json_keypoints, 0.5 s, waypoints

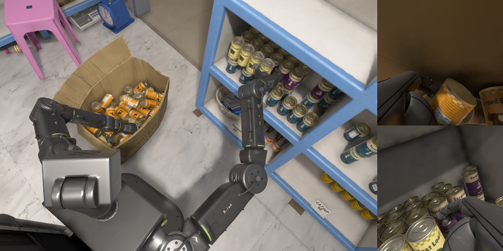R 808 -126 656, 76 47 -44, 53 -85 0, 62, tips 13 2 104, 20 77 105, 5 76 105, -8 33 55, -18 33 49. L 403 327 150, 23 13 -97, -55 84 -2, 47, tips 13 -10 105, 20 -70 105, 5 -69 105, -8 -35 47, -18 -35 43. Base. Camera 87 -184 1364, 40 21 -89, 58 -81 7
{"right": {"points": [716.2, -182.5, 708.3, 786.4, -90.8, 655.9, 829.6, -160.5, 656.0], "thumb": [13.1, 1.8, 104.3], "index": [19.7, 76.5, 105.3], "middle": [5.2, 76.4, 105.2], "ring": [-8.1, 33.4, 55.1], "little": [-18.1, 33.3, 49.5]}, "left": {"points": [376.0, 312.1, 266.2, 385.0, 355.4, 149.7, 421.5, 299.4, 150.9], "thumb": [12.8, -10.0, 104.6], "index": [19.6, -69.5, 105.4], "middle": [5.1, -69.4, 105.1], "ring": [-8.3, -35.2, 47.3], "little": [-18.1, -34.6, 43.1]}, "base": [0.0, 0.0, 0.000]}

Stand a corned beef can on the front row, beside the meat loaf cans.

{"right": {"points": [596.1, -219.8, 720.5, 603.3, -99.0, 677.1, 686.2, -139.3, 676.5], "thumb": [13.1, -3.1, 104.3], "index": [19.7, 81.5, 105.3], "middle": [5.2, 81.6, 105.2], "ring": [-8.3, 33.4, 54.7], "little": [-17.9, 33.3, 49.4]}, "left": {"points": [373.9, 310.9, 473.8, 387.0, 347.8, 357.4, 415.2, 304.2, 358.4], "thumb": [15.6, -44.6, 94.6], "index": [18.4, -49.8, 102.4], "middle": [4.4, -50.8, 100.1], "ring": [-8.4, -35.6, 46.8], "little": [-17.5, -33.9, 43.6]}, "base": [0.2, -0.2, 0.000]}
